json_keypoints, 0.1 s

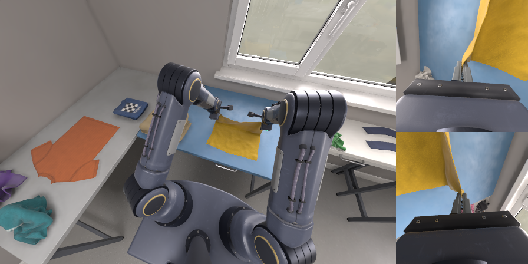R 622 -198 935, 53 -15 -84, 85 9 52, 2. L 624 80 916, 53 -15 -84, -85 -9 -52, 2. Base. Camera 41 22 1555, 53 18 -83, 32 -95 0
{"right": {"points": [558.8, -180.8, 1035.6, 612.9, -199.3, 929.6, 631.4, -197.4, 940.9]}, "left": {"points": [560.9, 97.5, 1016.4, 614.7, 78.6, 910.3, 633.4, 80.6, 921.6]}, "base": [0.0, 0.0, 0.000]}

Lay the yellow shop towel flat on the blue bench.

{"right": {"points": [536.4, -180.8, 1032.5, 592.8, -199.1, 927.6, 610.7, -197.0, 939.1]}, "left": {"points": [541.9, 98.2, 1011.7, 599.3, 79.3, 907.5, 616.0, 81.2, 918.3]}, "base": [0.0, -0.1, 0.000]}
